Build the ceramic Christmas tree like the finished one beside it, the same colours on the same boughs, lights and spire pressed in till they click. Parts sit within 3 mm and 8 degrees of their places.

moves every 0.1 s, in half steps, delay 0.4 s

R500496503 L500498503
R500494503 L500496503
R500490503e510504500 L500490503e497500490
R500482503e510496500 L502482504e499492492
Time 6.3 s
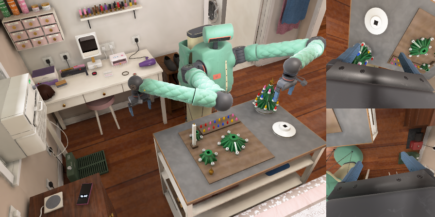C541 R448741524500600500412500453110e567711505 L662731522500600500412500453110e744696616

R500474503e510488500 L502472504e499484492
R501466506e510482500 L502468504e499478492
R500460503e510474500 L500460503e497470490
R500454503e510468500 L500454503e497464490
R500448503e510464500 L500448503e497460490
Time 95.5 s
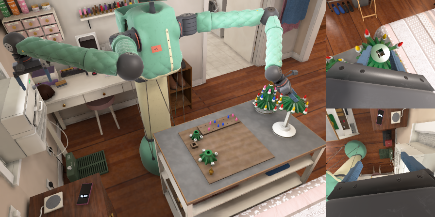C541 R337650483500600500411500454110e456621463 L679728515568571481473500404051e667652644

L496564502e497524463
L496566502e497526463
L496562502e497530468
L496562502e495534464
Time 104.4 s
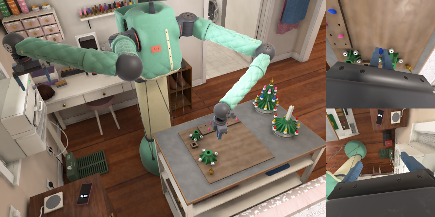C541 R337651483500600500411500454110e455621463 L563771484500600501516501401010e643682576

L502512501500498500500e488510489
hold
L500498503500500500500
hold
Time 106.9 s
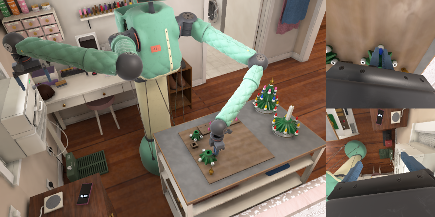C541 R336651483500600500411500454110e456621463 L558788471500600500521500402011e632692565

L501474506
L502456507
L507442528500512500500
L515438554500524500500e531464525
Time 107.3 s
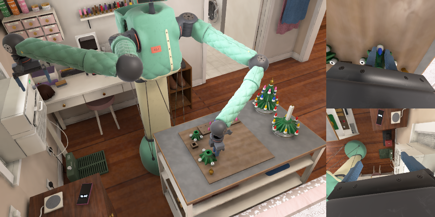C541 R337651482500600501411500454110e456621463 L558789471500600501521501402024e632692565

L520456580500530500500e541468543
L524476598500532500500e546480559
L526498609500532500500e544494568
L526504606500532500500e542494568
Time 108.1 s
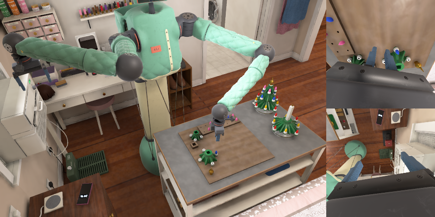C541 R337651483500600500411500454110e456621463 L563775491500600499496499400024e645683580

L522514591500528500500
L518516576501524498500
L512518551503514500500
L506516529
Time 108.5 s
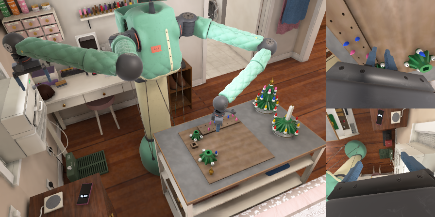C541 R337651483500600500411500454110e455621463 L567777510500600500476500403024e654681596

L503510512
L501504506500500500500
hold
hold
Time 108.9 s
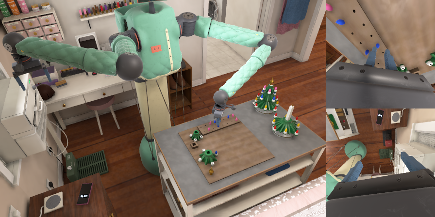C541 R337650483500600500411500454110e455621463 L572781527500600500458500409024e658681607

L499510502
L502522501e496510489
L502528501e492512484
L499524502
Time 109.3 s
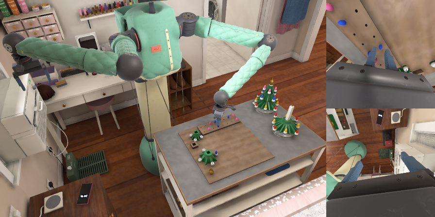C541 R337651482500600500411500454110e456621463 L572783529500600500458500409024e658681609

L498518503
L500510503
hold
hold
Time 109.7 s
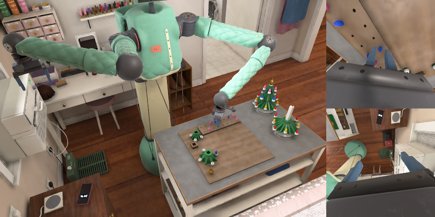C541 R337651483500600500411500454110e456621463 L572787529500600500458500409024e658683608

L499498502498500499476
L499498502
hold
hold
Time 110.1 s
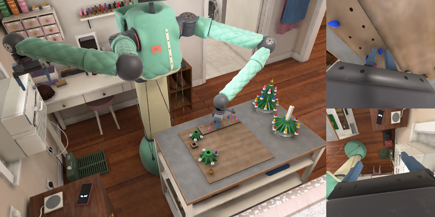C541 R337651483500600500411500454110e456621463 L572790529500600500458500409024e657684608

hold
hold
L500494503
L499480502
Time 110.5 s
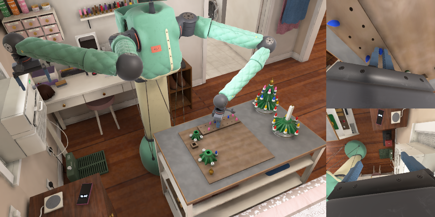C541 R337651483500600500411500454110e456621463 L572790529500600500458500409012e657684607

L497462498500502500500
L487442480500512500500
L474430461500522500500e491466451
L456438435500530500500e476470418
L447458421500532500500e462482400
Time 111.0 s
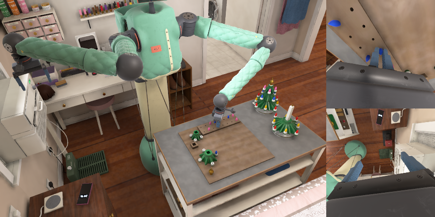C541 R337651483500600500411500454110e456621463 L572788529500600500458500409011e657684608

L441474411502532501500e453492393
L441480409500530500500e451498399
L439482407500532500500e445502399
L441484409498532499500e440500400
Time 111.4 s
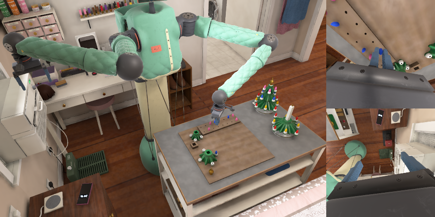C541 R337650483500600500411500454110e456621463 L569778523500600499449500414011e656678599

L441488409499532502500e438502406
L443498413499530502500e434508411
L452518427499528502500e439520427
L465534447498524499500e447526443
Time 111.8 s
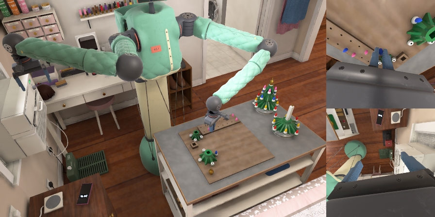C541 R337651482500600500411500454110e456621463 L555773502500600501429501430011e646676579

L481538471498514499500e463528465
L494530488497506500500
L500516500
hold
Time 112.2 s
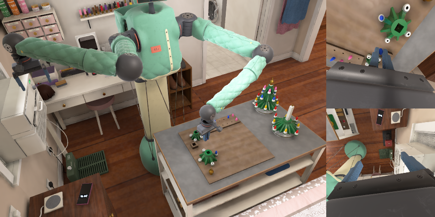C541 R337651482500600500411500454110e456621463 L544773484500600501415500447011e634676562

L500498503500500500500
hold
hold
L500508503
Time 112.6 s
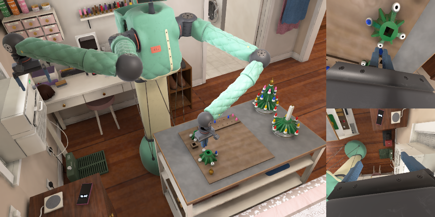C541 R337651482500600500411500454110e456621463 L541779479500600500412500453011e630680558

L501518506
L501526506
L500522503
L500520503
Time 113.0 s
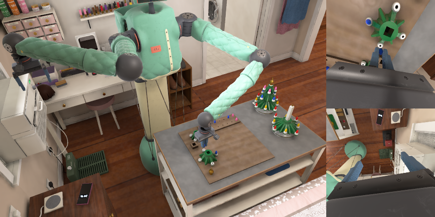C541 R337651483500600500411500454110e456621463 L541780479500600500412500453011e630680558

L500516503
L500510503
hold
hold
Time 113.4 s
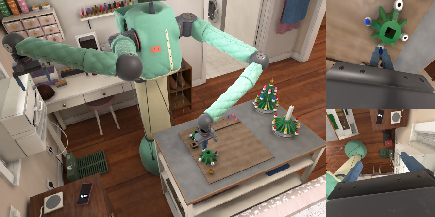C541 R337651483500600500411500454110e456621463 L541784479500600500412500453011e629683558

hold
L500520503e489512492
L500534503
L500530503
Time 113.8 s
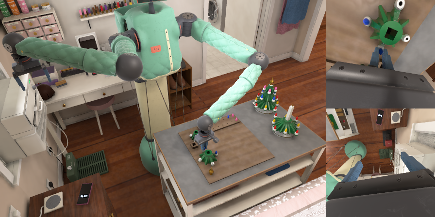C541 R337651483500600500411500454110e456621463 L541786479500600500412500453011e629685558

L500522503
L500510503
L500500503500500500513
L500496503
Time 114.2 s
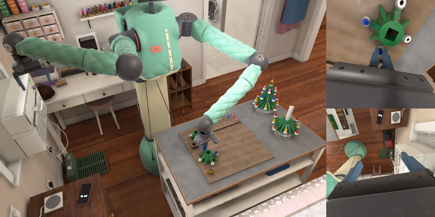C541 R337651483500600500411500454110e456621463 L541788479500600500412500453011e628685557

hold
hold
hold
hold
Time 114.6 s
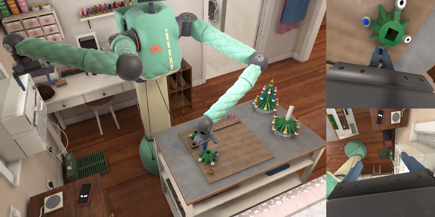C541 R337651482500600500411500454110e456621463 L541788479500600500412500453011e628685558

hold
hold
L502494501
L500474503
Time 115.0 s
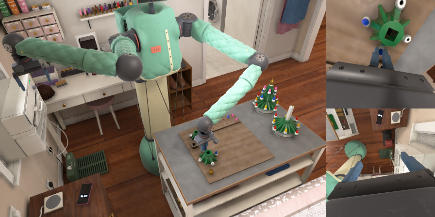C541 R337651482500600500411500454110e456621463 L541788479500600500412500453011e628685558

L503450510
L515434534e526466519
L528436563e543462539
L542454588e555474561
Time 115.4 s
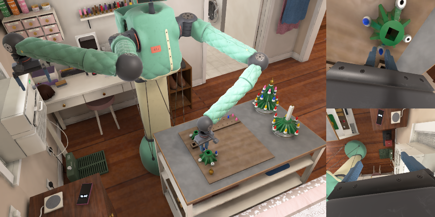C541 R337651483500600500411500454110e456621463 L541788479500600500412500453024e628685558

L547478605e556488572
L548494606e554492575
L547500607e552498581
L547504607e550498584
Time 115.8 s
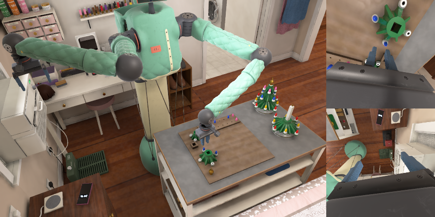C541 R337651482500600500411500454110e456621463 L544777485500600499412500453024e634678563

L547504607e547496587
L549504609e544498592
L548508606e541500595
L543520597e531504583
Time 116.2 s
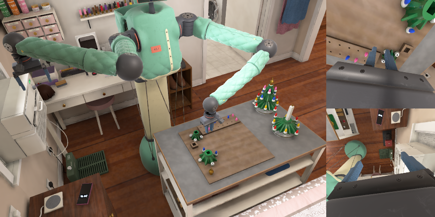C541 R337651483500600500411500454110e456621463 L553774506500600499412500453024e647675579

L534528578e523508567
L523530549
L511526523
L502518507
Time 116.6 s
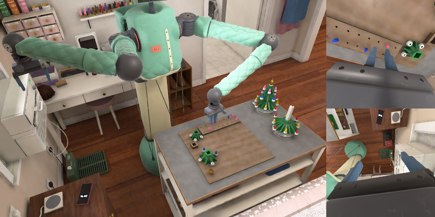C541 R337651483500600500411500454110e455621463 L563776528500600499412500453024e656674600

hold
L499498502
hold
hold
